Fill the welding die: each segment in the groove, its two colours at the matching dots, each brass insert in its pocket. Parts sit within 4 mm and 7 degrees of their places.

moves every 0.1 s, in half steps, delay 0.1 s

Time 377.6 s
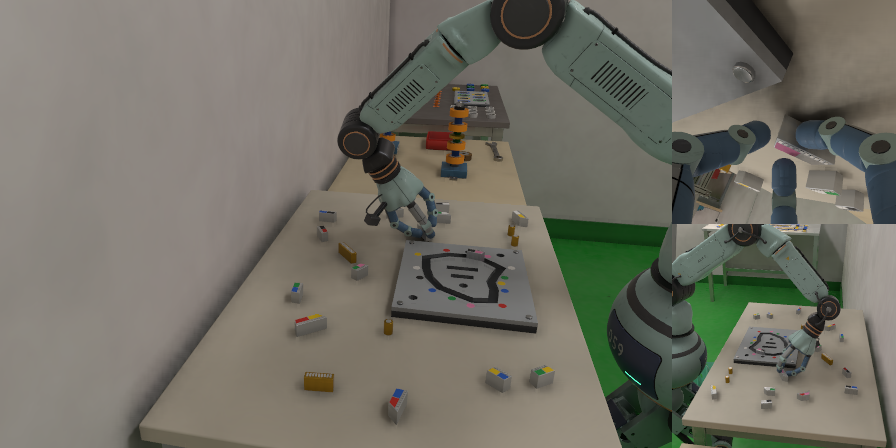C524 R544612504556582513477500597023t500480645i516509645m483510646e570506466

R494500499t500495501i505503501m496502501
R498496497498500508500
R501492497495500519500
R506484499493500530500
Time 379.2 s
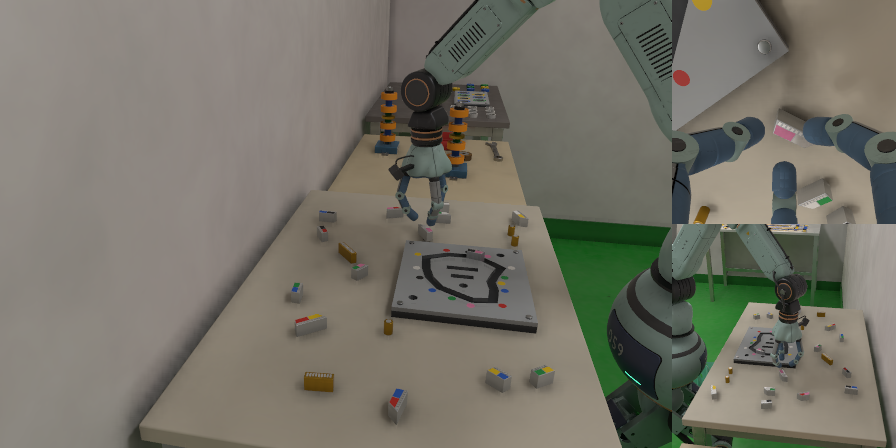C524 R544603504505600501474500597030t500477647i520512647m480512647e593484463

R500504512499450503500
R501504516498426504500
R503504520496410505500
R503506520496410505500
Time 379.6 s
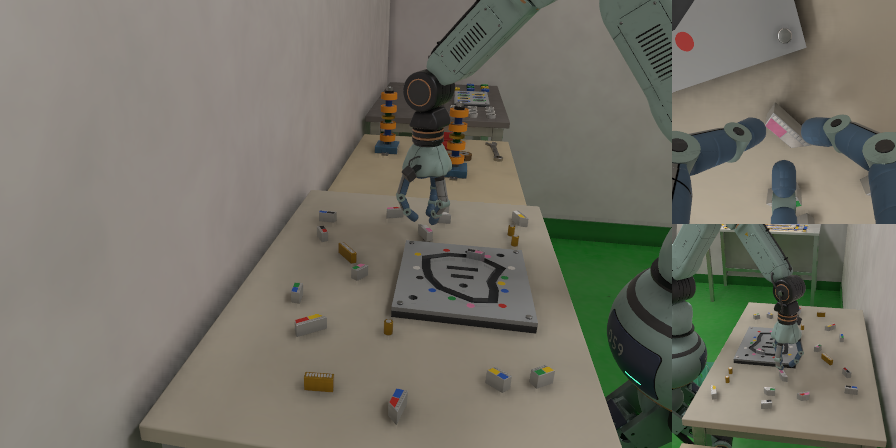C524 R544604507503600502435501576029t500477647i519511647m481511647e594485464

R502506518496418505500
R499504514497436502500
R501502509498458501500
R500500504498480501500
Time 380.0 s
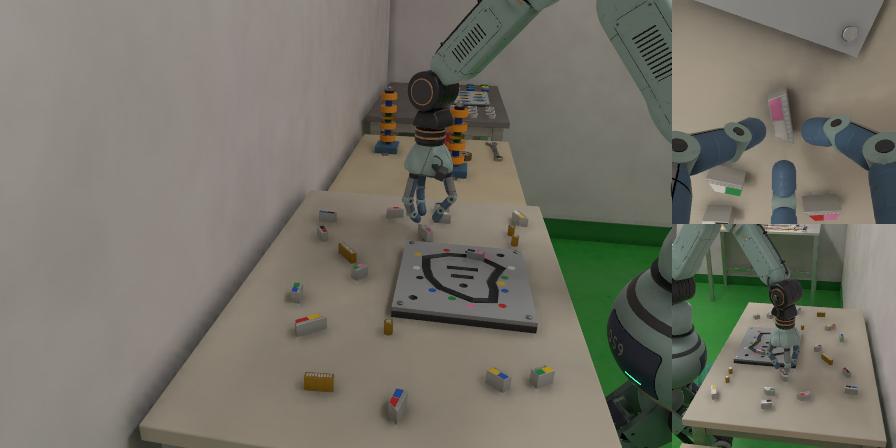C524 R544605511500600500405500532029t500477647i519511647m481511647e593485466

hold
R500500500500498500500
hold
hold
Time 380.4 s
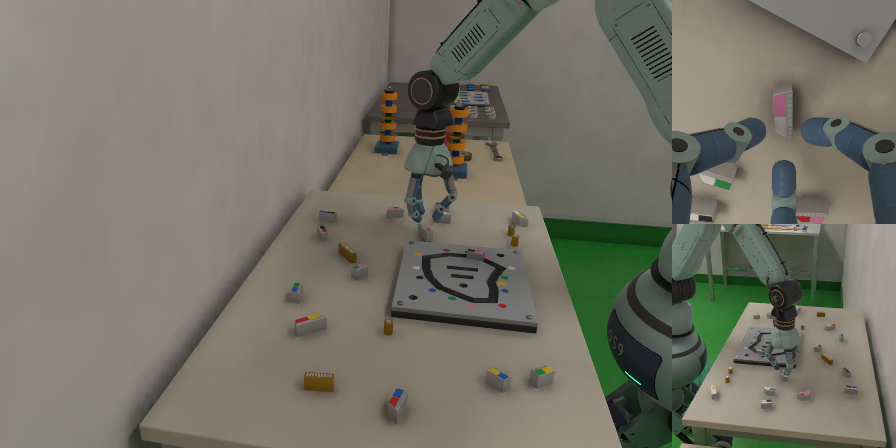C524 R544605511500600499404500526029t500477647i519511647m481511647e593485466

R500506500
R500514500502498499500
R500524500
R500530500
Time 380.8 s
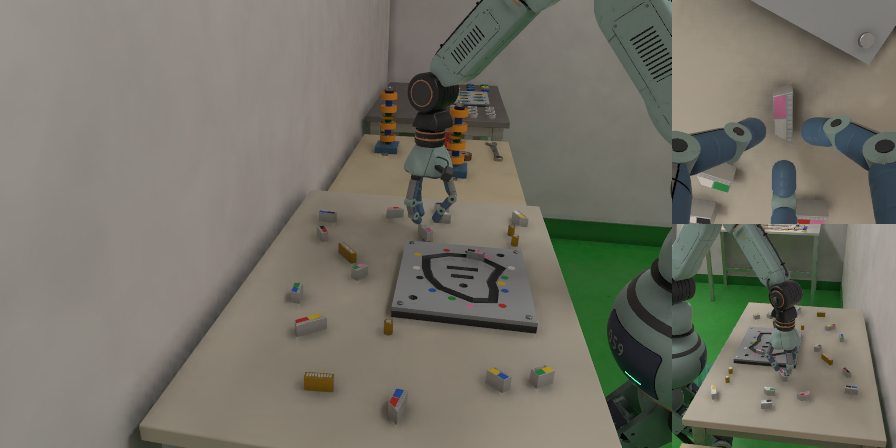C524 R544607511500600500403500525029t500477647i519511647m481511647e592487467

R500526500
R502518499t500505500i496498500m504497500
R500510500
Rt500505500i496498500m505497500
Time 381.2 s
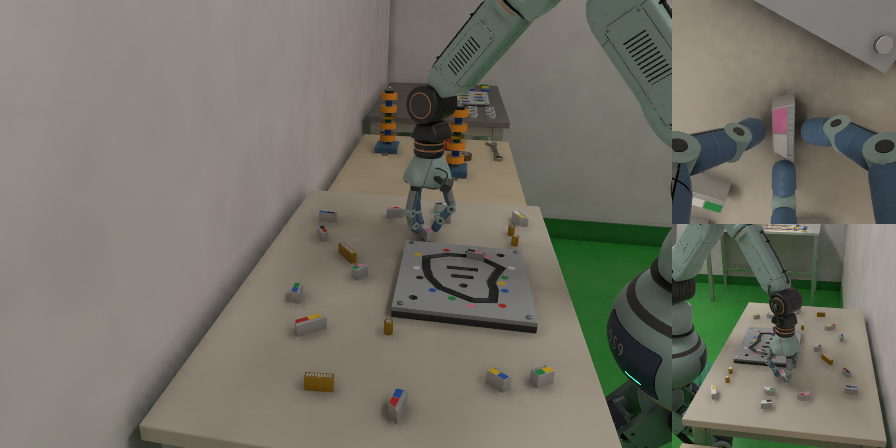C524 R544612511500600500403500525025t500480647i518510647m482510647e590488469

R500500500t500505500i496497500m505498500
Rt500501499i498499499m502499499
Rt500504498i494497497m506497497
Rt500507497i491495495m509495495
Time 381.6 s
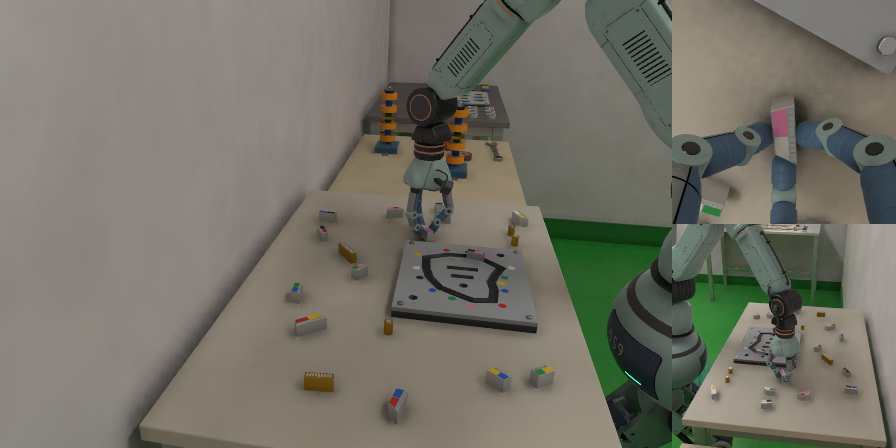C524 R544612511500600500403500525017t500483646i515509647m486508647e590488469

R500494500
R500488500t500507497i491495496
R500474500i491494495
R502462499500504500500m507496496
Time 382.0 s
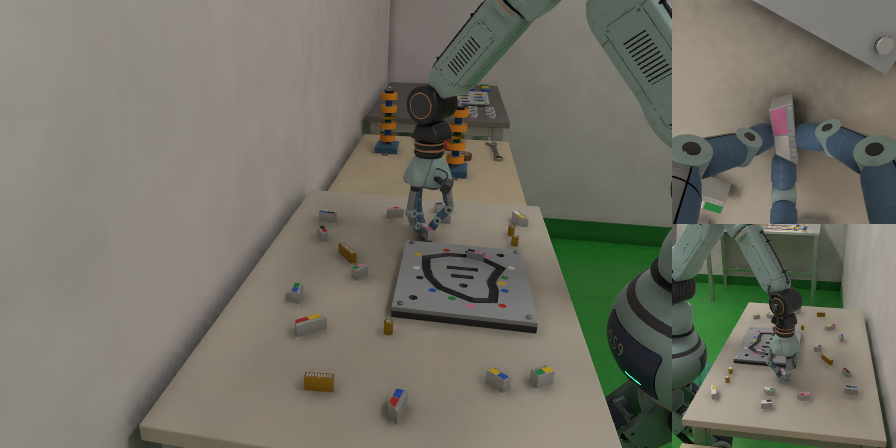C524 R544611511500600500403500525014t500485646i514508646m488507645e592487468

R505456492500516500500t500507497i490493495m508495496
R508458483499530498500t500508496i489492494m509495495
R517468471499552498500t500509496i488492493m510495495
R524482462500572500500
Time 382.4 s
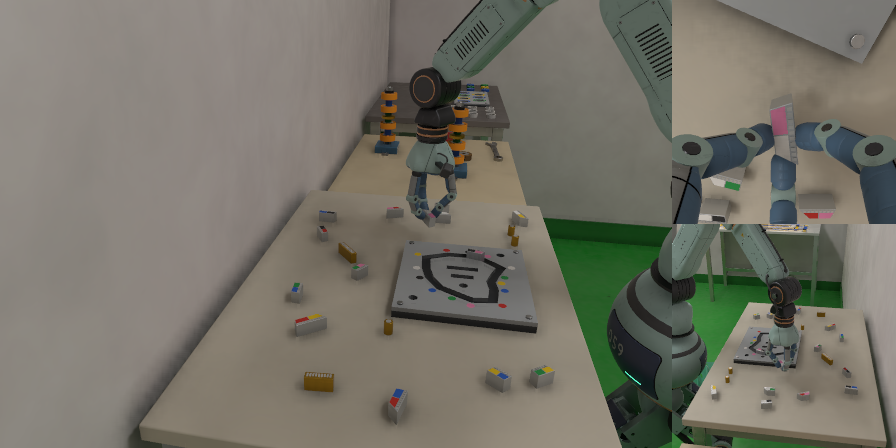C524 R546602508500600500409500541013t500485646i514508646m488506645e597482463

R527492455498584501500
R527498453497590499500
R530500453497592499500
R530500453498592501500
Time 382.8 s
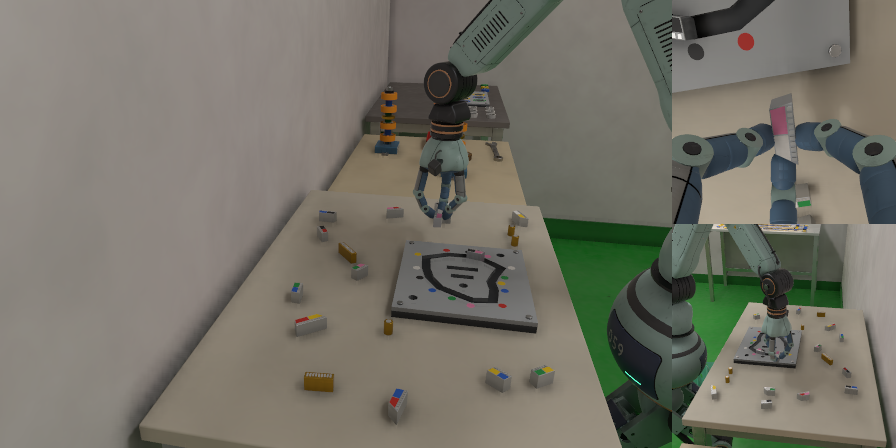C524 R551600500500600499444501583013t500486646i514508646m489506645e601479458

R529500452500592500500
R529500452500592500500
R529498452498592501500
R529498452498594501500
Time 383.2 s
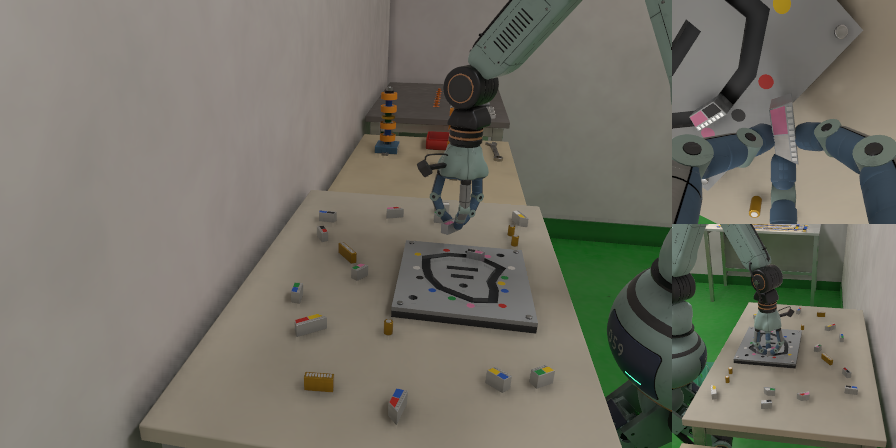C524 R558600488498600499517501598013t500486646i514508646m489506645e609474451

R530500453500592500500
R529500452501592502500
R529500452501594502500i488491493m509496496
R529502452500592500500
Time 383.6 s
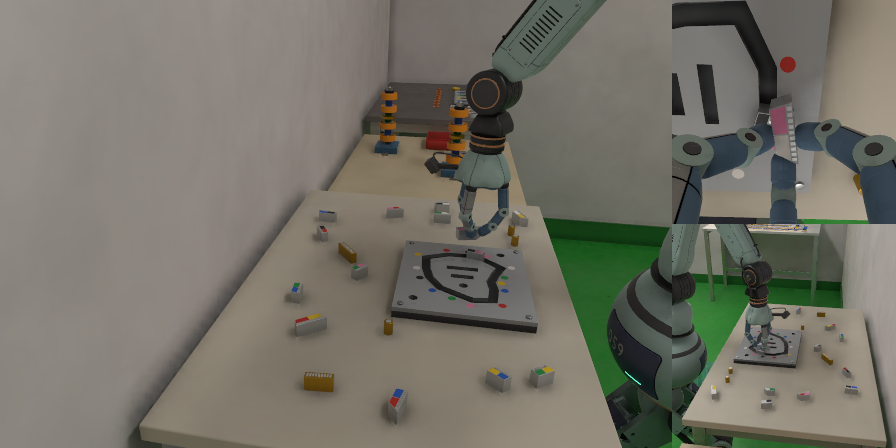C524 R564600478496600501576502565013t500486646i514508646m489506645e616472445

R527504455500584500500
R524508462501576502500
R518510472501556502500
R510510482500536500500
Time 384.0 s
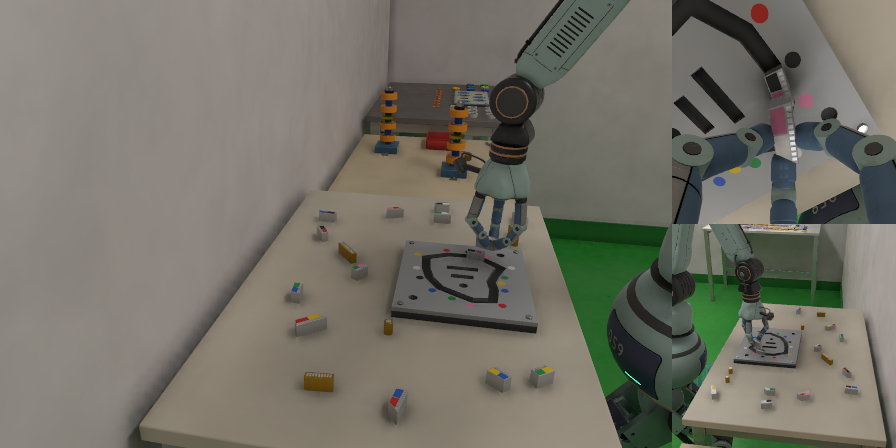C524 R570602469497600504599503511013t500485646i514508646m489506645e620470442

R504508491499518498500
R502506496499506498500
R500502500500502500500
hold
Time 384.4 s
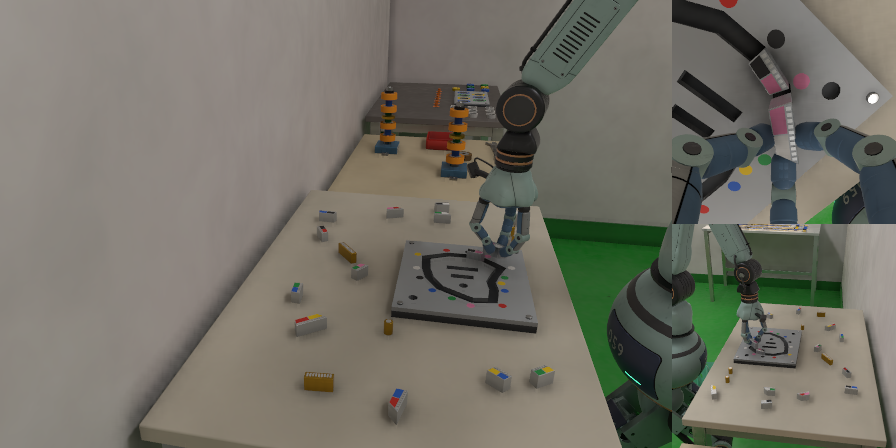C524 R571603467498600504600502499013t500485646i514508646m489506645e619471442

hold
R500500500501500502500
R502504499500502504500
R502506499499504506500
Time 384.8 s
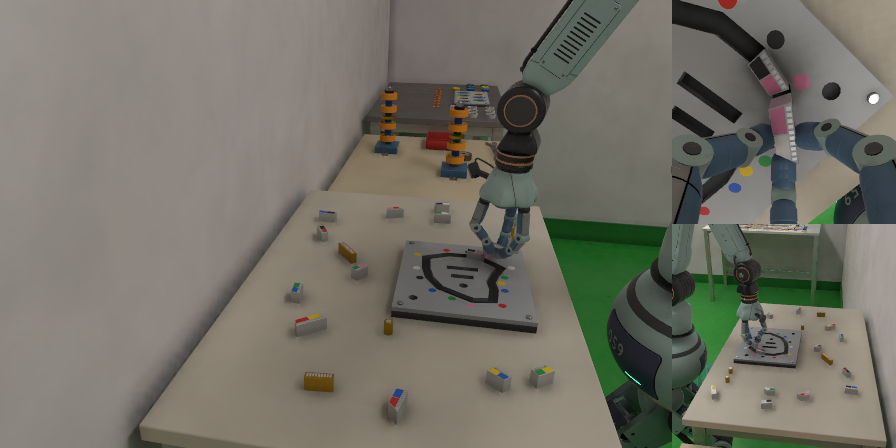C524 R571604467496600504600504498013t500485646i514508646m489506645e620471442

R500506500500502504500
R500508500
R502508499t501509495i488490492m508497496
R500508500500502500500
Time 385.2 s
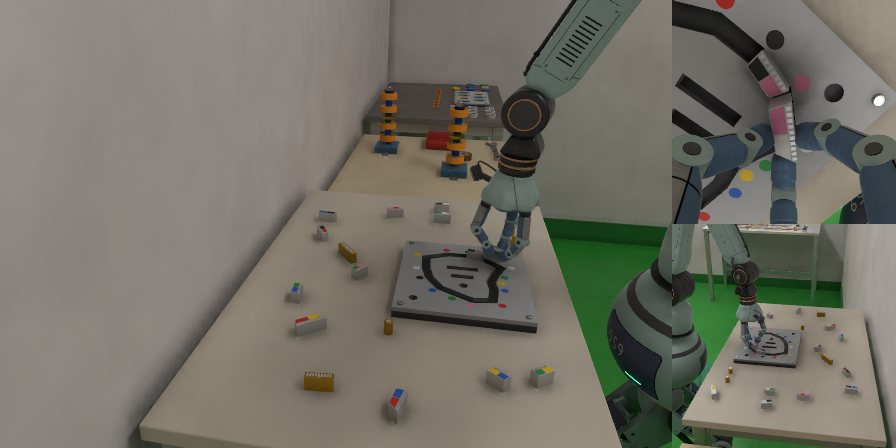C524 R571605467494600504600506497013t500485646i514508646m489506645e619471442

R500506500
R500506500
R500508500
R498510501
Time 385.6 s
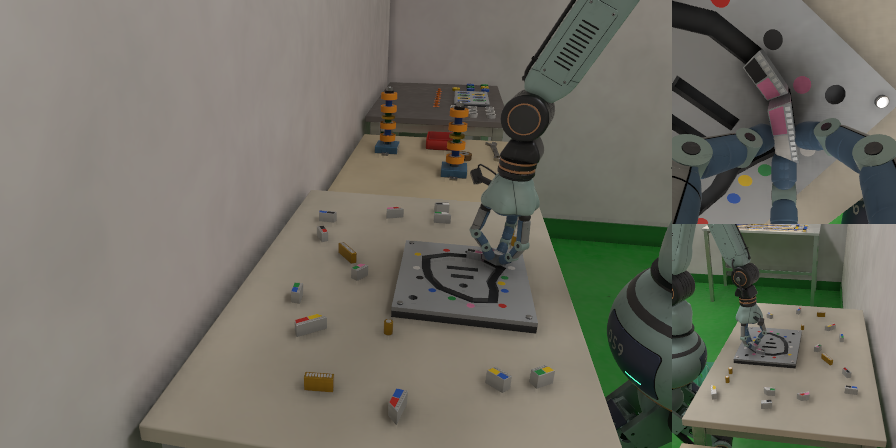C524 R571607467494600504600506496013t500485645i514507646m489506645e617471443

R498508501
R500506500
R500506500
R500508500
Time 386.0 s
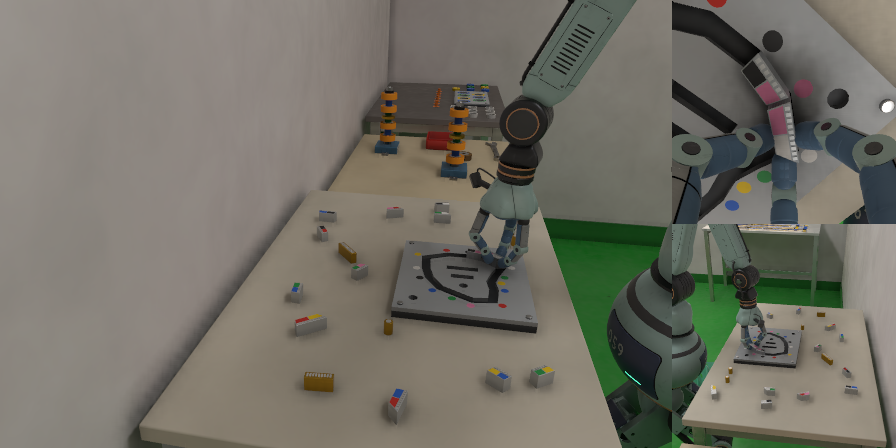C524 R570609467494600504600506496013t500485645i514507646m489506645e615472444

R500508500
hold
R500502500
Rt501509496i488491493m506497497
